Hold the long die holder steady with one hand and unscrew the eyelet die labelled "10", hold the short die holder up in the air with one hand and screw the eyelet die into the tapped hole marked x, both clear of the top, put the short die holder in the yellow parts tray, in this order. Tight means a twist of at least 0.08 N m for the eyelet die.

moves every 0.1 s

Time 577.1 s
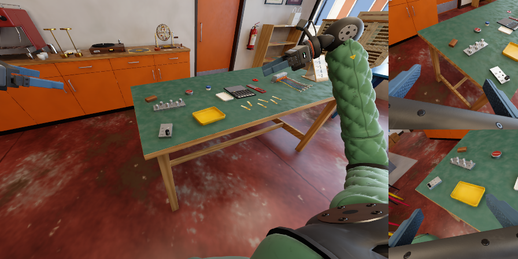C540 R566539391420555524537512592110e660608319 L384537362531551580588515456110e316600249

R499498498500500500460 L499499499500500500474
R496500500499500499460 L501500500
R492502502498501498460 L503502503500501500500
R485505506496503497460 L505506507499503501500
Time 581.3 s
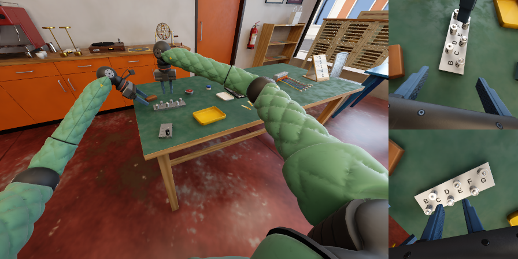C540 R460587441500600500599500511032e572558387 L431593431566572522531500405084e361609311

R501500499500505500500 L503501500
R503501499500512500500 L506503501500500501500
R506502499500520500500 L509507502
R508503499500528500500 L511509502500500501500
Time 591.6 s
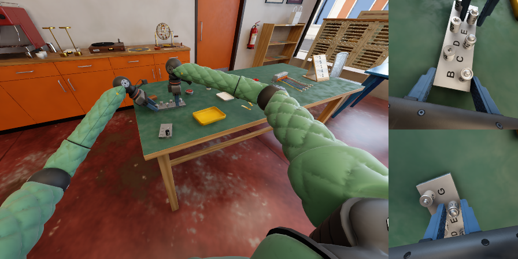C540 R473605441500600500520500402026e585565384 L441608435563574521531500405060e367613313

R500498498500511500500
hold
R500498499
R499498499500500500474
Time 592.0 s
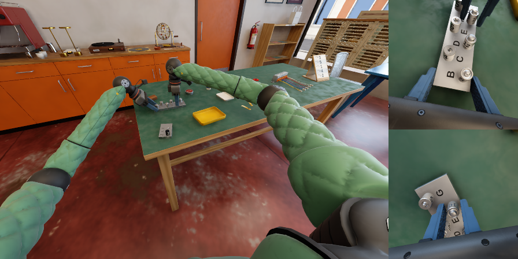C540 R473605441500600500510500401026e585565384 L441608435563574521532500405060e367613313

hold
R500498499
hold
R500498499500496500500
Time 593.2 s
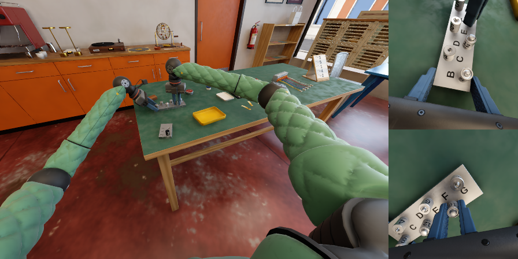C540 R473605441500600500600500500018e585563384 L441608435563574521532500405060e367613313

R500498499500444500500
R500498499500444500500
R500498499500444500500
R500498499500445500500
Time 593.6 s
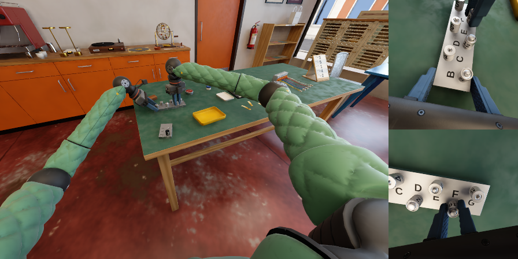C540 R473605441500600500569500573018e585562384 L441608435563574521532500405060e367613313

R500498499500445500500
R500498499500444500500
R500498499500445500500
R500498498500444500500
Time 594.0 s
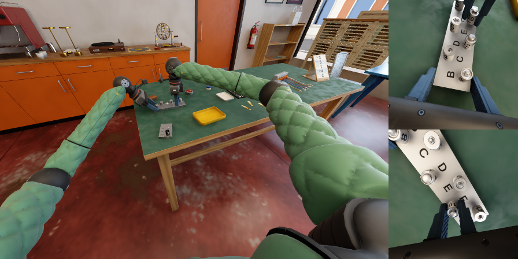C540 R473605441500600500502500600018e585560384 L441608435563574521532500405060e367613313

R500498498500445500500e493497502
R500498498499445500500
R500498499499444500500
R500498499500444500500
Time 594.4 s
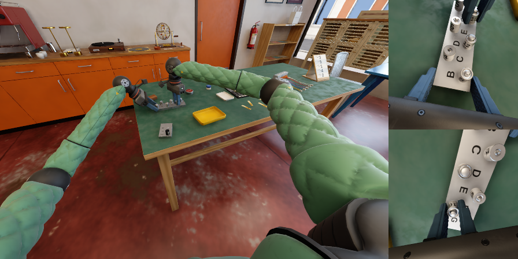C540 R473604441500600500428500570018e586558384 L441607435563574521531500405060e367613313

R500498499500445500500
R500498498500444500500
R500498498500445500500
R500498498500444500500
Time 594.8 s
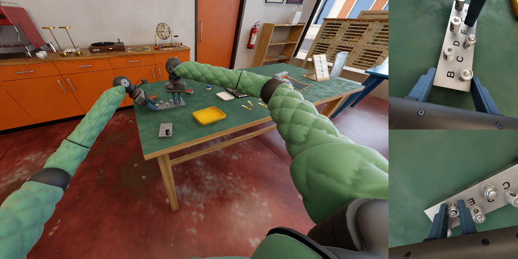C540 R473604441500600500401500485018e586557384 L441607435563574521531500405060e367613313

R500498499500444500500
R500498499500448500500
R500498499500467500500
hold
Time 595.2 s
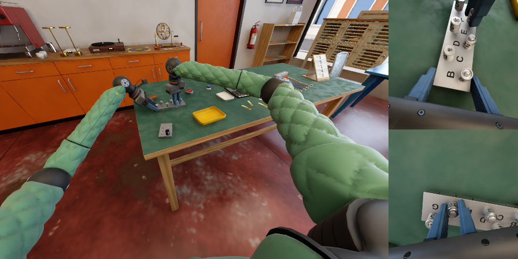C540 R473604441500600500427500431018e586557384 L442607435563574521531500405060e367613313

R500498499500498500500
hold
hold
R500498499500501500510
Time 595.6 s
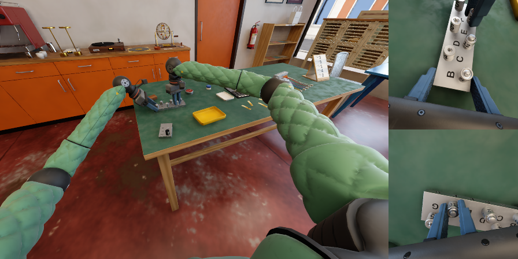C540 R473604441500600500428500431018e586557384 L441607435563574521531500405060e367613313

R500498499500505500508
R500498498500523500500
R499499498500543500500
R499499499500552500500e491503502
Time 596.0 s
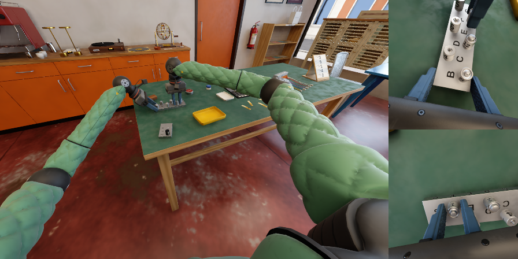C540 R473604441500600500405500469026e586558384 L441607435563574521531500405060e367613313

R499498499500554500500
R500498498500555500500
R500499498500555500500
R500498499500556500500
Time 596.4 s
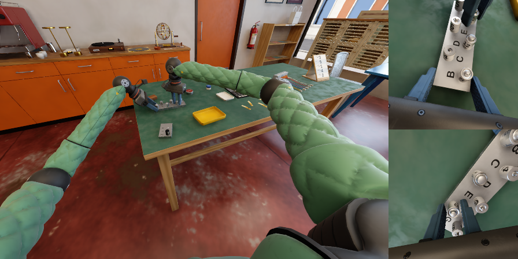C540 R473604441500600500412500548026e586558384 L441607435563574521531500405060e367613313

R499498499500555500500
R499498499500555500500
R500498499500556500500
R500498499500555500500
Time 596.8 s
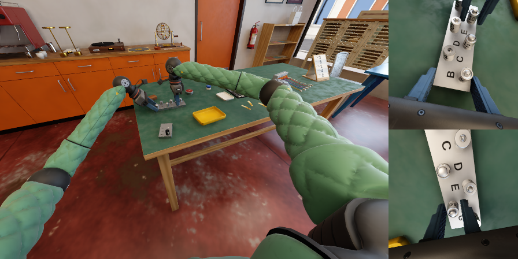C540 R473604441500600500466500594026e586559384 L441607435563574521531500405060e367613313

R500499498500555500500
R499498498500554500500e491503502
R499498499500556500500
R499498499501556499500
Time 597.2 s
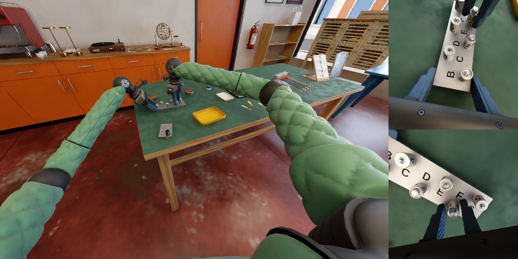C540 R473605441500600499555501583026e585560384 L441608435563574521531500405060e367613313

R500499499500555499500
R500498499500555500500
R500498499500555500500
R500499498500554500500
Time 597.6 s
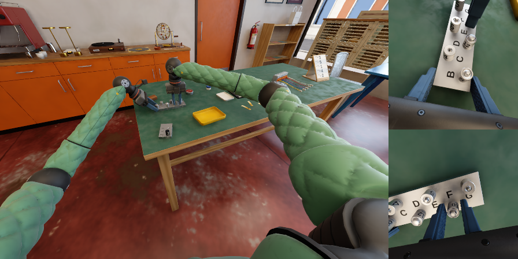C540 R472605441500600499599500517026e585562384 L441608435563574521531500405060e367613313

R500499498500555500500
R500498499500556499500
R499497499500555499500
R499498499501555500500
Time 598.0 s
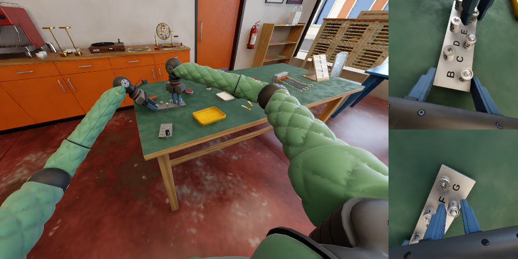C540 R472605441500600499579500438026e585564384 L441608435563574521531500405060e367613313

R500499499501555500500e494503501
R500499499500555500500
R500498498500551500500
R499498498500532500500
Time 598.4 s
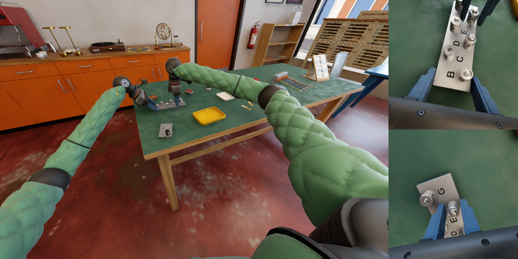C540 R473605441500600500514500401026e585564384 L441607435563574521531500405060e367613313

hold
hold
R500499499500500500500
hold
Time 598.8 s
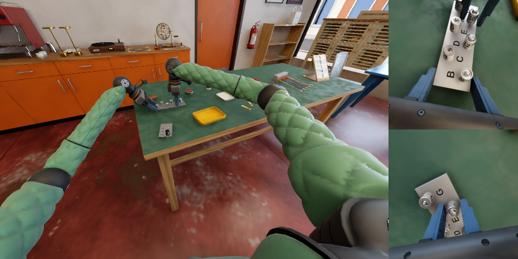C540 R472605441500600500510500401026e585565384 L441607435563574521531500405060e367613313

R500498499500500500474
hold
hold
hold
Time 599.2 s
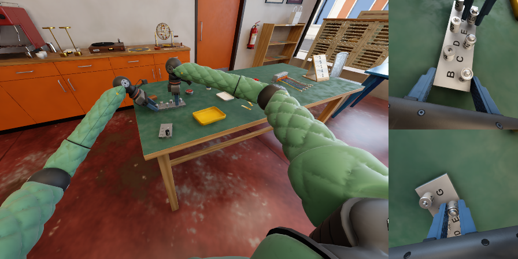C540 R473605441500600500510500401018e585565384 L441607435563574521531500405060e367613313

R500498499500496500500
R500498499500477500500
R500498499500457500500
R500498499500447500500
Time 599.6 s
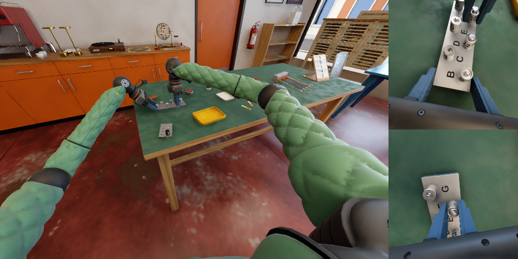C540 R473605441500600500551500414018e585564384 L441607435563574521531500405060e367613313

R500498499500446500500
R500498499500444500500
R500498499500445500500
R500498499500445500500
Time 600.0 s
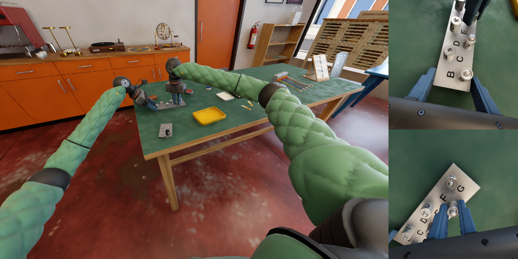C540 R473605441500600500598500479018e585563384 L441607435563574521532500405060e367613313

R500498499500444500500
R500498499500445500500
R500498499500445500500
R500498499500445500500
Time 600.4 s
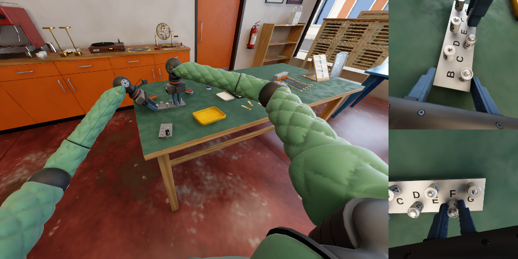C540 R473604441500600500582500558018e585561384 L441607435563574521532500405060e367613313

R500498499500445500500
R500498499500444500500
R500498499500445500500
R500498498500444500500
